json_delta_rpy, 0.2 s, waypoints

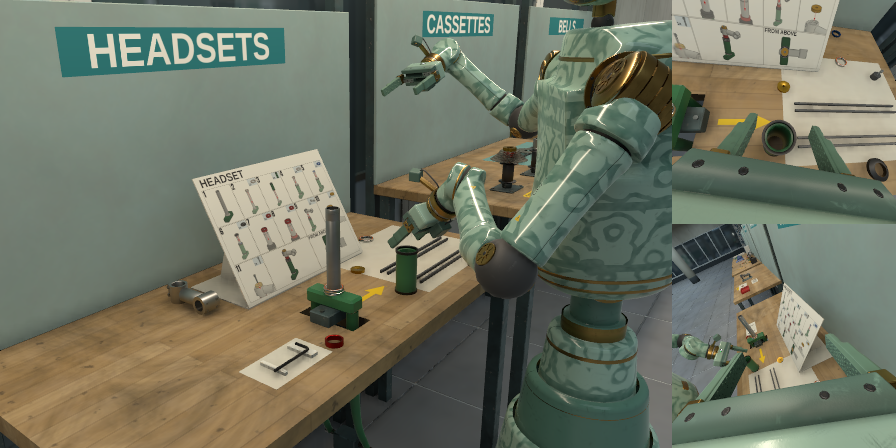R 426 -442 1212, 59 70 -40, 74 -67 -10, 110. L 391 -68 925, 54 -46 -70, -65 -76 -1, 72. Base. Camera 355 1162 1349, 15 -94 -30, -99 -15 -1

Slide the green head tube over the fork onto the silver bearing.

{"right": {"position": {"x": 0.1, "y": 0.1, "z": -0.1}}, "left": {"position": {"x": 0.4, "y": 1.9, "z": -12.9}}}
